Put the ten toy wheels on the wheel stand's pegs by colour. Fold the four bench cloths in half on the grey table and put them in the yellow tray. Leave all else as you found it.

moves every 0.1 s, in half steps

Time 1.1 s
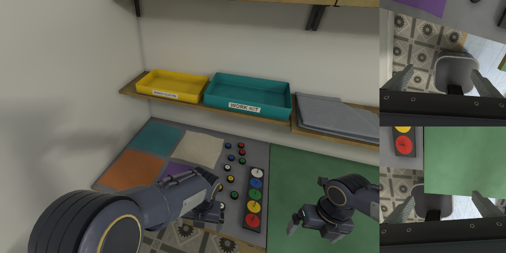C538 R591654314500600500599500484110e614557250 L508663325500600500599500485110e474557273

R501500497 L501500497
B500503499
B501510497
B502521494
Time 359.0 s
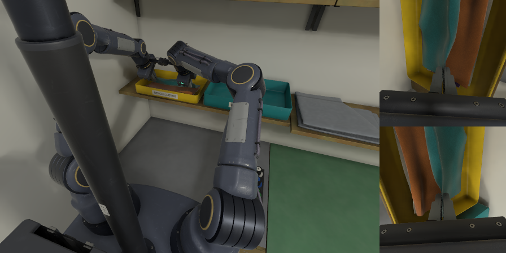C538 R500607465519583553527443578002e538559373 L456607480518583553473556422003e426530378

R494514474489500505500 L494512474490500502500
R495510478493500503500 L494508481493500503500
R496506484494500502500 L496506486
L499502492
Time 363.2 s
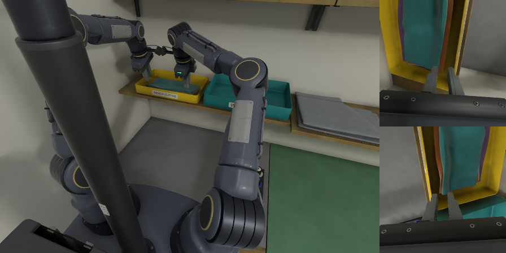C538 R497597447511594531530467589017e540554369 L452597463510594531470533411019e423526371

R512482436504500500540 L504482442504500500540
R518486438504500500540 L511484443504500500540
R523490441504500498540 L514488444504500498540
R525492440504500498540 L518490445504500498540
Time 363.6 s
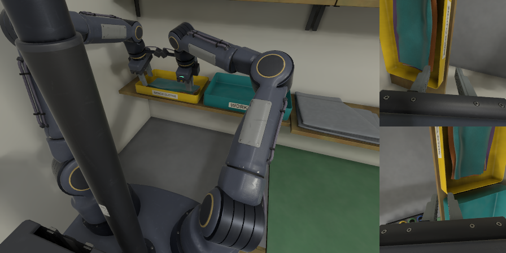C538 R501594434512593535530463588017e550547359 L454594451510593534470536412054e418522360

R525492442504500498540e541480457 L519492447504500498500
R527492441504500498540 L522494443506500498500
R528494443504500498540 L523494445506500498500
R528496443504500498540 L521494446504500498500
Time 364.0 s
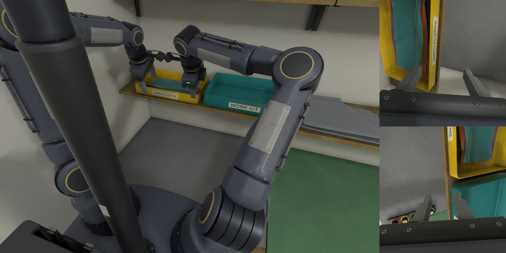C538 R507593422513592538530460587049e558542349 L458593440511592538470540413080e412521352

R527498441504500498531 L523496445504500498500
R527496441506500498500 L523498447506500498500
R527496441506500498500 L525498446506500498500
R526498443504500498500e521482437 L523498447506502498500
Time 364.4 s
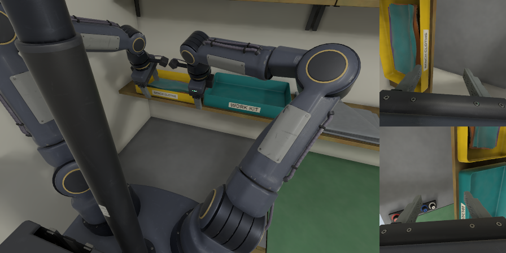C538 R512593410514590542529456585080e563536335 L463593429513590542471543415080e406521347

R526500448504500498500e517484441 L523498451503502497500
R522500454504500498500 L520498459503500497500
R514498466 L513498469
R508498477502500499500 L509500479502500499500
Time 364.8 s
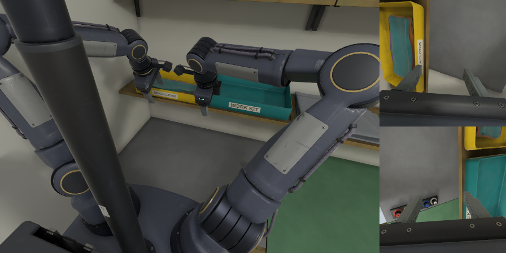C538 R517593401515589544529454584080e566532323 L467593420515589544472546416080e402522344

R504500490 L504500490
hold
hold
hold
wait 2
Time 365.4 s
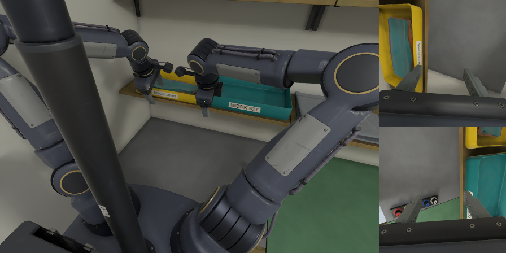C538 R518593400515588544528453584080e565532321 L468593419515589544472547416080e402522344

L497500499
hold
hold
hold
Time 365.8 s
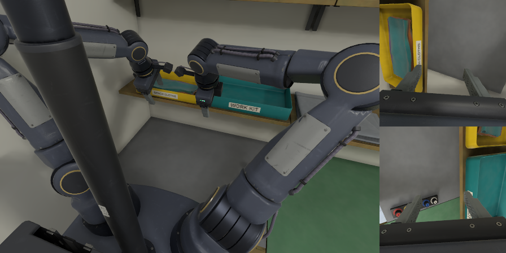C538 R518593400515588544528453584080e565532321 L468593420515589544472547416080e402522344

hold
hold
hold
hold
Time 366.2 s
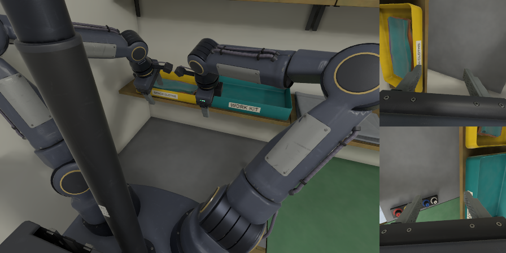C538 R518593400515588544528453584080e565532321 L468593420515589544472547416080e402522344

hold
hold
hold
hold
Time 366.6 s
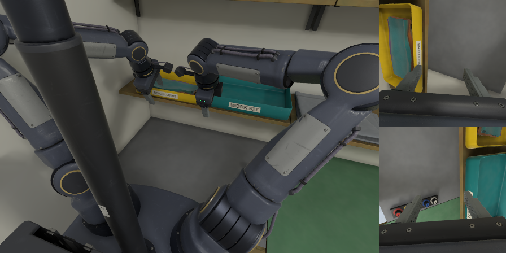C538 R518593400515588544528453584080e565532321 L468593420515589544472547416080e402522344

done
